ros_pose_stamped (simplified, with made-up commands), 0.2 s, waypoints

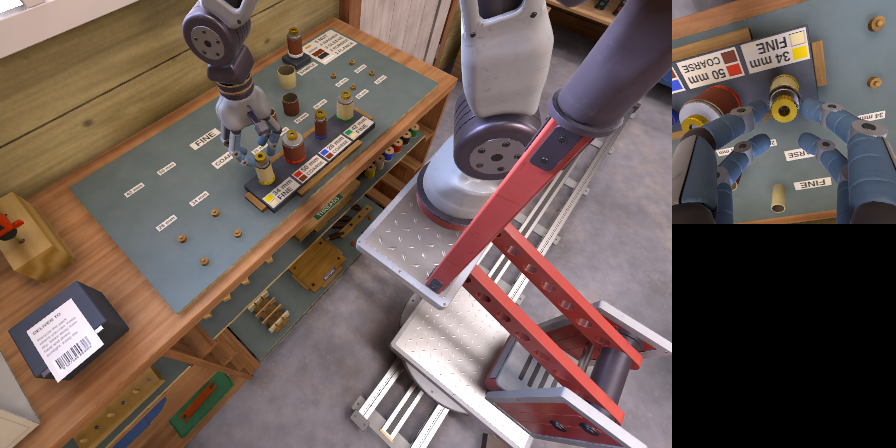R 666 208 938, 0 0 -100, 24 97 0, 29, tips 19 -23 147, 18 23 147, -18 22 147, -18 -22 146. Base. Camera 237 460 1444, 31 -38 -87, -77 -64 1
pose: {position: {x: 0.6661, y: 0.2082, z: 0.9377}, orientation: {x: -0.121, y: -0.993, z: 0.002, w: 0.000}}
gripper: {position: 0.0294}
thumb: {thumb_x: 0.0185, thumb_y: -0.0226, thumb_z: 0.1468}
index: {index_x: 0.0184, index_y: 0.0228, index_z: 0.1465}
middle: {middle_x: -0.0184, middle_y: 0.0218, middle_z: 0.1466}
ring: {ring_x: -0.0184, ring_y: -0.0218, ring_z: 0.1463}
base: {forward: 0.0000, left: 0.0000, turn_left: 0.000}

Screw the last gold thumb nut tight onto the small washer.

pose: {position: {x: 0.6664, y: 0.2171, z: 0.9377}, orientation: {x: 0.136, y: -0.991, z: 0.002, w: 0.004}}
gripper: {position: 0.0289}
thumb: {thumb_x: 0.0185, thumb_y: -0.0224, thumb_z: 0.1468}
index: {index_x: 0.0184, index_y: 0.0224, index_z: 0.1464}
middle: {middle_x: -0.0184, middle_y: 0.0218, middle_z: 0.1460}
ring: {ring_x: -0.0184, ring_y: -0.0215, ring_z: 0.1459}
base: {forward: 0.0000, left: -0.0001, turn_left: 0.000}
